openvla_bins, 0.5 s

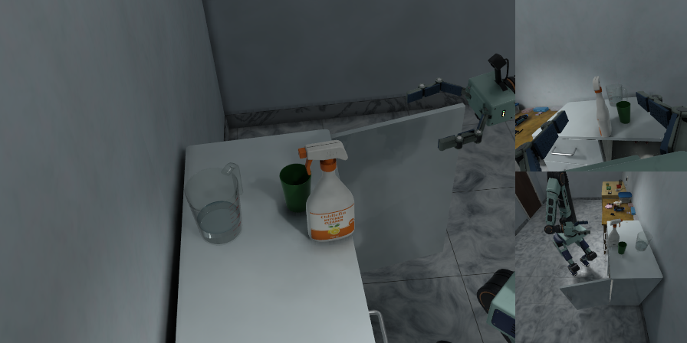R 338 -105 1235, -95 31 -5, -26 -71 65, 138. Camera 1798, -12 -72 -69

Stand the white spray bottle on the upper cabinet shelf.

76 189 172 120 159 96 255
